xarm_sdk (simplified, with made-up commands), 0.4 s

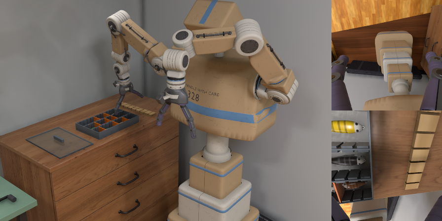R -59 -601 57, -19 1 -98, -98 0 19, 126, tips 0 -101 126, 0 102 129. L 401 81 294, 0 0 -100, 0 -100 0, 126, tips 0 75 146, 0 -74 147. Base. Camera 1354 836 856, -71 -59 -38, -64 77 0
right.set_servo_cartesian([-58.6, -601.3, 57.1, 169.0, 0.3, -90.1])
right.set_gripper_position(850)
right.move_thumb(0.0, -101.5, 126.2)
right.move_index(0.0, 102.5, 128.9)
left.set_servo_cartesian([401.1, 81.2, 294.2, -179.9, 0.1, 0.0])
left.set_gripper_position(850)
left.move_thumb(0.0, 74.6, 146.0)
left.move_index(0.0, -74.0, 146.6)
base.move(0.0, 0.0, 0.0)

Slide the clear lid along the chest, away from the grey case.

right.set_servo_cartesian([-57.6, -602.5, 46.0, 168.9, 0.0, -90.3])
right.move_index(0.0, 102.7, 128.7)
left.set_servo_cartesian([401.3, 81.2, 294.2, -179.9, 0.1, 0.0])
